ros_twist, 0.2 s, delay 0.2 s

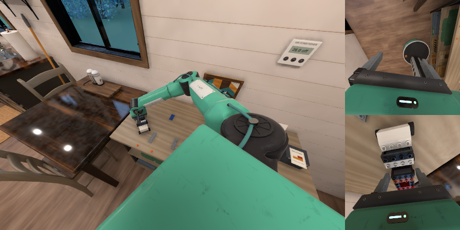R 704 -301 90, 30 -12 -95, 39 92 0, 73. L 391 374 501, 0 0 -100, 0 -100 0, 110. Base. Head -46 49. Camera 110 -55 797, 46 -47 -75, -72 -70 0

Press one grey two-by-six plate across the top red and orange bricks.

right_twist: {linear: {x: -0.052, y: 0.010, z: 0.060}, angular: {x: 0.05, y: 0.17, z: 0.39}}
right_gripper: {position: 0.081}
left_twist: {linear: {x: 0.000, y: 0.000, z: 0.000}, angular: {x: 0.00, y: 0.00, z: 0.00}}
left_gripper: {position: 0.110}
cmd_vel: {linear: {x: 0.000, y: 0.000}, angular: {z: 0.00}}
head: {pan: 0.00, tilt: 0.00}
